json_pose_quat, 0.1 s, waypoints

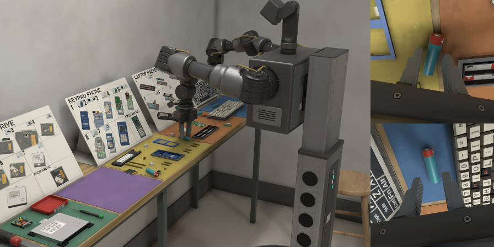R 650 -485 71, 0 0 -100, -99 -12 0, 30. L 503 39 25, 0 1 -100, -24 -97 -1, 30. Base. Camera -670 1820 811, 52 -79 -32, -83 -55 1
{"right": {"position": [0.650, -0.485, 0.071], "rotation": [0.001, 0.749, -0.662, -0.001], "gripper": 0.030}, "left": {"position": [0.503, 0.039, 0.025], "rotation": [0.003, -0.993, 0.119, 0.001], "gripper": 0.030}, "base": [0.000, 0.000, 0.000]}

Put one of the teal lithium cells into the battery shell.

{"right": {"position": [0.650, -0.485, 0.070]}, "left": {"position": [0.503, 0.039, 0.019], "rotation": [-0.001, -0.993, 0.115, -0.001]}}
